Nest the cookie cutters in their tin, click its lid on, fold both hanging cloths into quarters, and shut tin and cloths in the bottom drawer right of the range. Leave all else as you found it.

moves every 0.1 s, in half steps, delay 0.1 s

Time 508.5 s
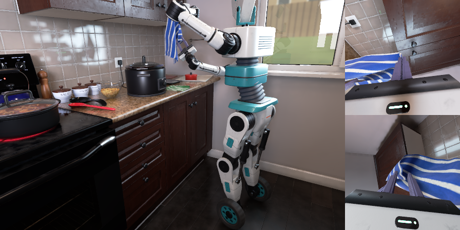C518 R512488688465434566419557514036e605550666 L500446684447491584512401497002e505457559

R498498502
hold
hold
hold
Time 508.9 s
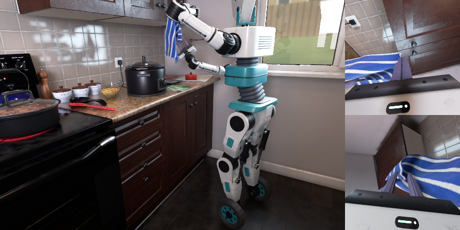C518 R512488689465434566420558514036e605550667 L500446684447491584512401497002e505457559

hold
hold
R500500498
hold
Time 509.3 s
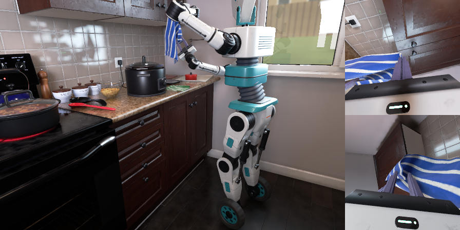C518 R512488689465434566420558514036e605550667 L500446684447491584512401497002e505457559

hold
hold
hold
hold
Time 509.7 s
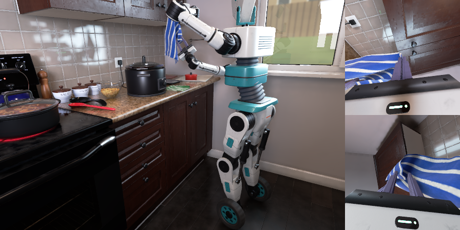C518 R512488688465434566420558514036e605550666 L500446684447491584512401497002e505457559

hold
hold
hold
hold
hold
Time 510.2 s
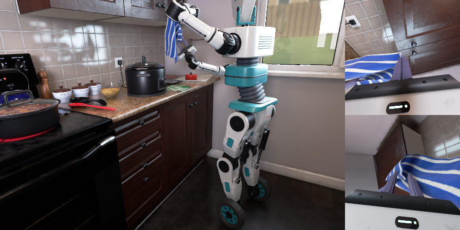C518 R512488688465434566420558514036e605550666 L500446684447491584512401497002e505457559

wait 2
R498496502500502500497
R494492504
R492492506500500500500
R490492506e494486512
R492492506e491482516
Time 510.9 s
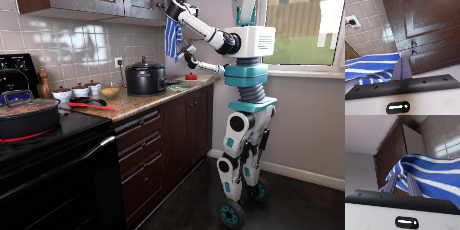C518 R511487689465434566420557515033e604548666 L500446684447491584512401497002e505457559

R492492506e494484512
Re496490506
hold
hold
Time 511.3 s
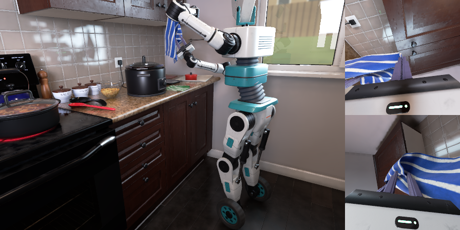C518 R509485690465434566420557515033e602545669 L500446684447491584512401497002e505457559

hold
hold
hold
hold
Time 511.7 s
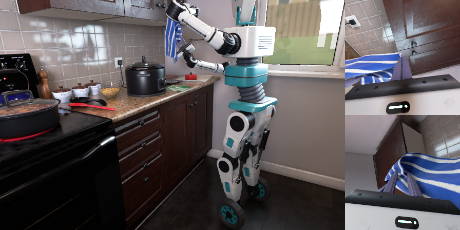C518 R509485690465434566420558515033e602545669 L500446684447491584512401497002e505457559

hold
hold
hold
hold
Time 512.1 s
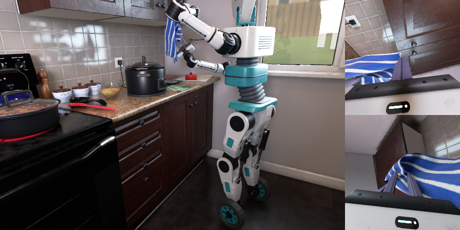C518 R509485690465434566420558515033e602545669 L500446684447491584512401497002e505457559

hold
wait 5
R498502500500500500517
R496502500
R496502500
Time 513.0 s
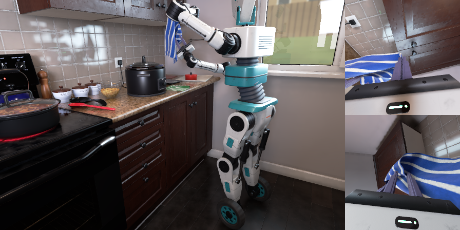C518 R509485690465434566420558515033e602545668 L500446684447491584512401497002e505457559

R498502502
hold
hold
R498500500
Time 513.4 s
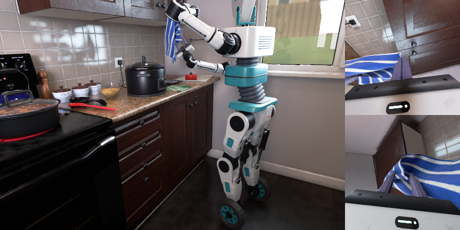C518 R508486690465434566420558515050e602545668 L500446684447491584512401497002e505457559

hold
hold
hold
hold
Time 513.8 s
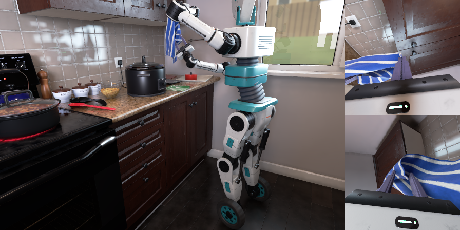C518 R508486690465434566420558515050e602545668 L500446684447491584512401497002e505457559

hold
hold
hold
hold
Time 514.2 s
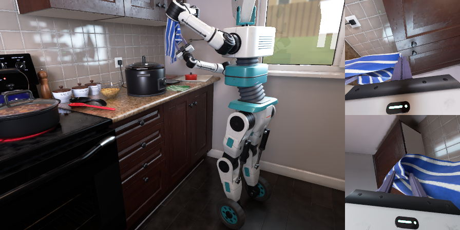C518 R508486690465434566420558515050e602545668 L500446684447491584512401497002e505457559

hold
hold
hold
hold
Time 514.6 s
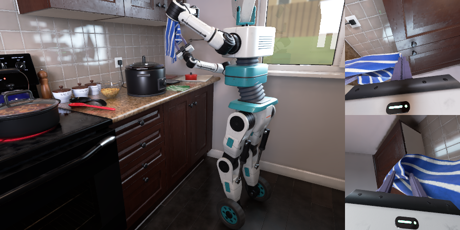C518 R508486690465434566420558515050e602545668 L500446684447491584512401497002e505457559

hold
hold
hold
hold
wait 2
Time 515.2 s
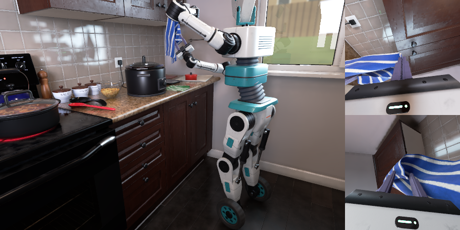C518 R508486690465434566420558515050e602545668 L500446684447491584512401497002e505457559

hold
R502506494
R504510488e502500504
R505512486e500496506
R502510488e500496504
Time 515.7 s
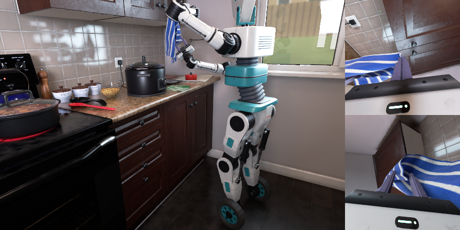C518 R509487689465434566420558515050e602545669 L500446684447491584512401497002e505457559

R500506494e500498502
R500502498
hold
hold
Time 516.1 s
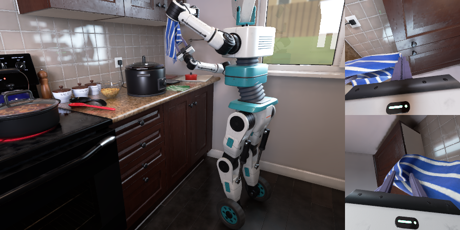C518 R509488687465434566420558515050e602544669 L500446684447491584512401497002e505457559

hold
hold
hold
hold
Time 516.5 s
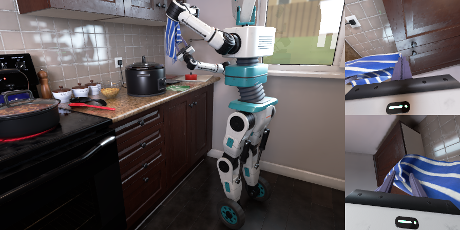C518 R509488687465434566420558515050e602544669 L500446684447491584512401497002e505457559

hold
hold
hold
hold
